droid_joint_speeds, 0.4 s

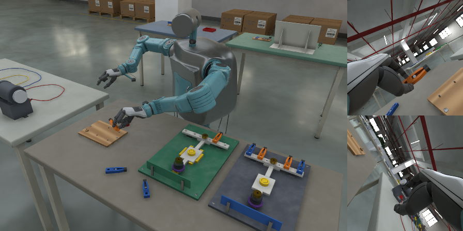R joints 72 81 -84 134 -17 -45 79, 535 -292 107, 70 -8 -71, 68 37 63, 29, tips 15 17 124, 15 77 125, 6 44 74. L joints 107 45 -124 125 -9 -82 126, 591 186 108, 71 -7 -70, -70 -18 -69, 8, tips 15 -30 124, 15 -61 125, 7 -45 63. Torso joints 241. Base. Camera 834 1166 748, -41 -76 -51, -88 47 2

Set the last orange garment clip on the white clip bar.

[0.00, 0.00, 0.00, 0.02, 0.00, -0.02, -0.01, 0.70, 0.000, 0.000, 0.000, 0.000, 0.000, 0.000, 0.000, 0.000, 0.000, 0.00, 0.02, -0.01, 0.02, -0.01, 0.00, 0.00, 1.00, 0.000, 0.000, 0.000, 0.000, 0.000, 0.000, 0.000, 0.000, 0.000, 0.000, -0.015, 0.021, -0.011]
